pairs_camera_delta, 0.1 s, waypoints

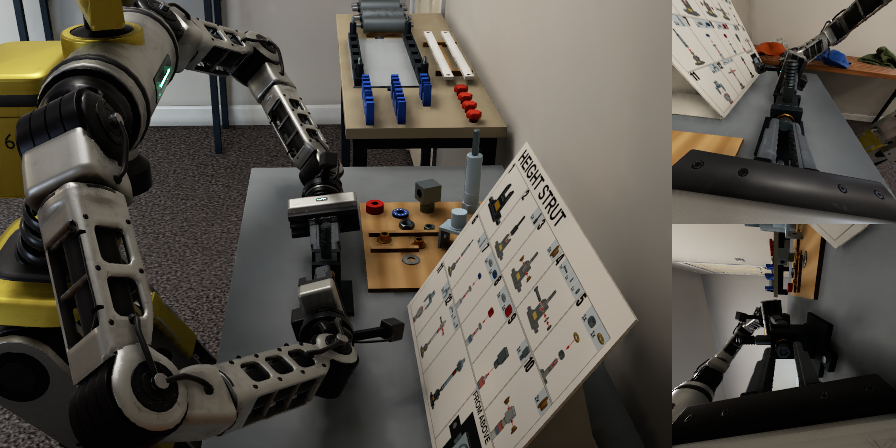R -14 86 1156, -2 -40 92, 26 88 39, 27. L -15 48 1237, 5 65 -76, -99 12 4, 16. Base. Camera 669, 0 -89 -46

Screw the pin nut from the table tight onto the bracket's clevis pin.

R: position x=+0 y=+0 z=-1 rotation rx=+0.4 ry=+5.4 rz=-13.1 | L: position x=+0 y=+1 z=-1 rotation rx=+0.1 ry=-5.0 rz=+10.5 grip=-16 | base forward=-1 left=+0 turn_left=+0.0
